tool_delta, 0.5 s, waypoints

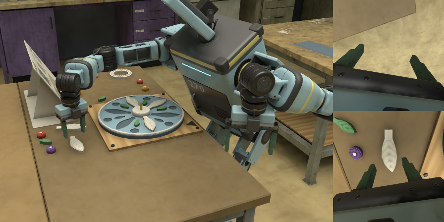R -346 763 1303, 1 100 1, 79 -1 62, 62. L 238 593 931, 0 100 0, 99 0 -13, 110. Base. Camera 835, 1 46 89, 100 -1 0

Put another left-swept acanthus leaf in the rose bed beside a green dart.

R504502552500500501500 L500500500
